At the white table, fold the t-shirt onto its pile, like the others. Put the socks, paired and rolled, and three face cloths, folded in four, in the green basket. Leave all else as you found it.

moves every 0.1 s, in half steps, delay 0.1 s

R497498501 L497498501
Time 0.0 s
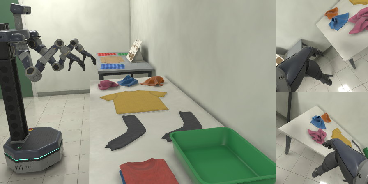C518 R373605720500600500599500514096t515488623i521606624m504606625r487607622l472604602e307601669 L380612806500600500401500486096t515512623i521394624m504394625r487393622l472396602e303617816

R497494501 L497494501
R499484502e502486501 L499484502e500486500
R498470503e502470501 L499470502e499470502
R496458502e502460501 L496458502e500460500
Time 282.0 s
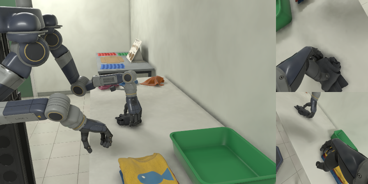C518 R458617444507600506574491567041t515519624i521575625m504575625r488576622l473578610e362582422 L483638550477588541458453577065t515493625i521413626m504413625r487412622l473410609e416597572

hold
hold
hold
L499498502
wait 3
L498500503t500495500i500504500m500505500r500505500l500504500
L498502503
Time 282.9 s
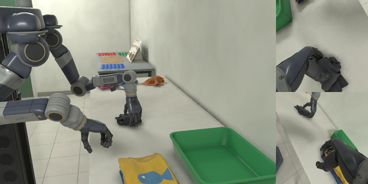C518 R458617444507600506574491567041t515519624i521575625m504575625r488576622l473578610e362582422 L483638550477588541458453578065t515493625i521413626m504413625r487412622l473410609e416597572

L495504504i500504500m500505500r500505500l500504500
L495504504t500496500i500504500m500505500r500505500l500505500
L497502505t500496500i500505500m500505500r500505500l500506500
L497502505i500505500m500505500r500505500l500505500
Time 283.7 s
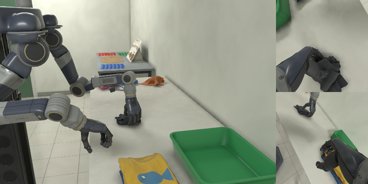C518 R458617444507600506574491567041t515519624i521575625m504575625r488576622l473578610e362582422 L482640551477588541458453578042t515483625i521425626m505426625r487425622l473424609e414598572

L495504504t500495500i500506500m499505500r500506500l500505500
L497504505t500495500i500506500m500505500r500506500l500505500
L497502505t500495500i500506500m500505500r500506500l500505500
L495502504t500494500i500506500m500505500r500506500l500505500
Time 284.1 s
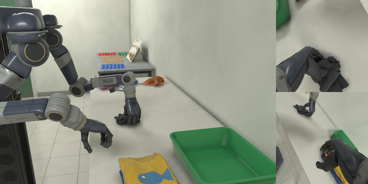C518 R458617444507600506574491567041t515519624i521575625m504575625r488576622l473578610e362582422 L482641552477588541458453578031t515478625i521432626m504432625r487433622l473430609e413598572

L495504504t500494500i500506500m500505500r500506500l500505500
L497504505t500493500i500506500m500505500r500506500l500505500
Lt500493499i500507499m500505500r500506500l500505500
Lt500492499i500507499m500505500r500506499l500505500
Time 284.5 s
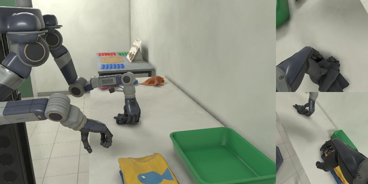C518 R458617444507600506574491567041t515519624i521575625m504575625r488576622l473578610e362582422 L482641553477588541458453578020t515473625i521439626m504438625r487440622l473436609e413598572

L497500501t500492499i500506500m500505500r500506499l500505500
Lt500497499i500506500m500505500r500506500l500505500
Li500507499m500506499r500505500l500505500
Li500509498m500506499r500506500l500505500
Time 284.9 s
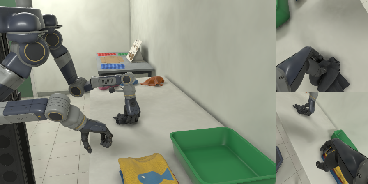C518 R458617444507600506574491567041t515519624i521575625m504575625r488576622l473578610e362582422 L482641553477588541458453578014t515473625i521444627m504444626r487447622l473443609e413598572

Li500508498m500506499r500505500l500505500
Lm500505500l500505500
Li500505499m500505500l500504500
Lt500490498i499503499m500501499
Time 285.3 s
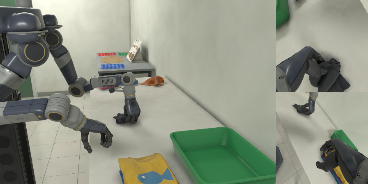C518 R458617444507600506574491567041t515519624i521575625m504575625r488576622l473578610e362582422 L481641553477588541458453578012t515476625i521449626m504449626r487452622l472449609e413598572

Lt501481496i499507497m501503498
L496492502495498497500t502473493i498512496m501505497
L496484507488498492500t503471491i499513495m501507497
L495478508485498490500
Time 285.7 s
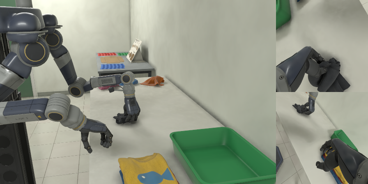C518 R458617444507600506574491567041t515519624i521575625m504575625r488576622l473578610e362582422 L481640553478590538456456578007t515472625i521449626m504449626r487452622l473451609e412598572

L493478507485498490500i498515494
L494478506485498490500t502473491m500509496
L494478506485498490500i498515494
L494476510483498489500
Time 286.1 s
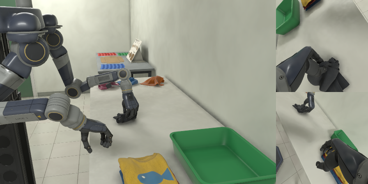C518 R458617444507600506574491567041t515519624i521575625m504575625r488576622l473578610e362582422 L481636554485595527452469582006t514471625i517450625m503450626r487452623l473451609e407600572

L490476515479498489500t503472491
L489476517476498485500m502508496
L488476516476496485500
L488476516477496488500
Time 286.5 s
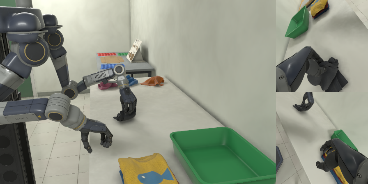C518 R458617444507600506574491567041t515519624i521575625m504575625r488576622l473578610e362582422 L479631557495599510448488585006t514471625i517450625m503450626r487451623l473451609e401602570

L486478517477498488500m501509496
L485484519478498486500
L484492521478496486500
L483496523476496485500
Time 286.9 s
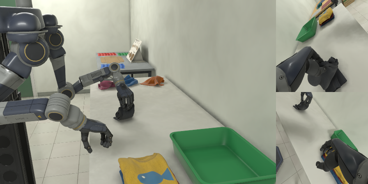C518 R458617444507600506574491567041t515519624i521575625m504575625r488576622l473578610e362582422 L477627559503600495447506584006t514470625i517449625m503450627r487451623l473451609e396603567

L482498524476498485500
L482498524478498486500i503516494
L483500523478496486500
L483506523478498486500
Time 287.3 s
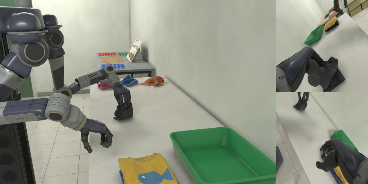C518 R458617444507600506574491567041t515519624i521575625m504575625r488576622l473578610e362582422 L474626565516596476447529579005t514470625i517449625m503450627r487451623l473451609e392604564

L484516525480498487500
L486522526481498485500
L484524525481498485500
L484524525480498487500
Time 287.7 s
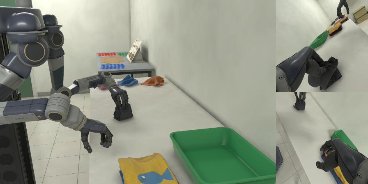C518 R458617444507600506574491567041t515519624i521575625m504575625r488576622l473578610e362582422 L471630570527588461450547572005t514470625i517449625m503450627r487451623l473451609e390604562

L486522526481500488500
L491514518488500492500
hold
hold
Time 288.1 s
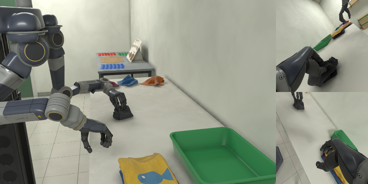C518 R458617444507600506574491567041t515519624i521575625m504575625r488576622l473578610e362582422 L469633574534581452453559566005t514470625i517449625m503450627r487451623l473451609e391604564

hold
hold
hold
L498502499
hold
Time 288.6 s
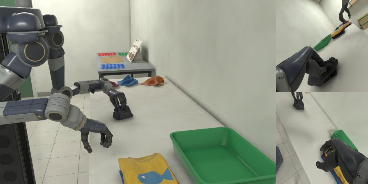C518 R458617444507600506574491567041t515519624i521575625m504575625r488576622l473578610e362582422 L469633574533581452453558566005t514470625i517449625m503450627r487451623l473451609e391604564

hold
hold
hold
L497498501503500502500
L496498502507500504500t503478493i503511496m501504497r500497500l499497501
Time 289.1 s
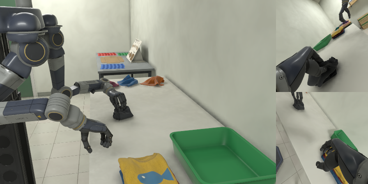C518 R458617444507600506574491567041t515519624i521575625m504575625r488576622l473578610e362582422 L469634573533581452453558566005t514470625i517449625m503450627r487451623l473451609e391604564

L497500501508500505500t501494497i504496500m501489499r500486501l497487502
L497500501508500505500t500508499i502478501m501478499r500478500l499475500
L497498501508500505500t500512499i501475500m501477499r500476500
L496498502510500506500t500514500i501477497r501486498
